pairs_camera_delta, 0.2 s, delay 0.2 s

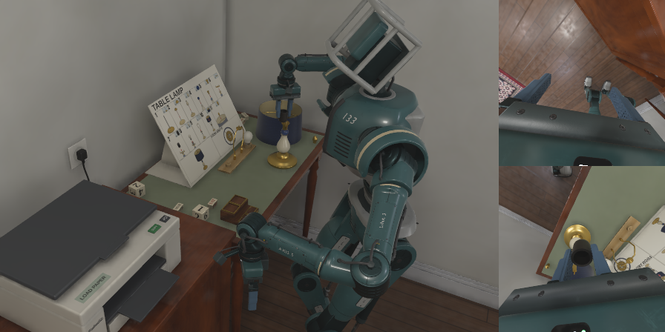R 135 -208 2017, -4 84 54, -96 13 -26, 34. L -1 328 1361, -4 85 53, -13 -53 84, 110. Base. Camera 1885, 4 -84 -54

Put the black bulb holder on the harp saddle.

R: position x=+23 y=-28 z=+42 rotation rx=+0.2 ry=-1.4 rz=-1.1 grip=-5 | L: position x=+0 y=+0 z=+0 | base forward=+0 left=+0 turn_left=+0.0
